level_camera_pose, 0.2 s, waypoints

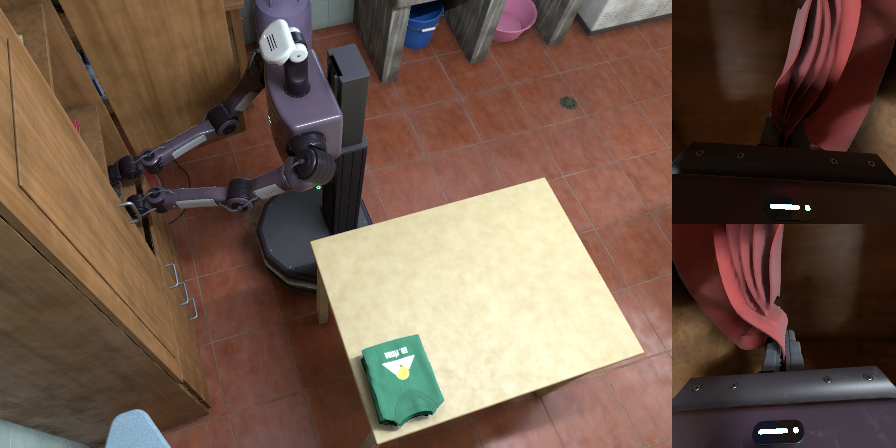R -845 1707 994, -91 28 -31, -26 -96 -8, 4. L -796 1704 845, -92 26 -30, 25 97 8, 9. Base. Camera 2505, 3 89 46, 100 -3 0
R289927499409528469474404492004 L301926461408526470525597508009 B500500500

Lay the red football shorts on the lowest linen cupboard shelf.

R292929500410530469472404491000 L304929462409528470526596508005
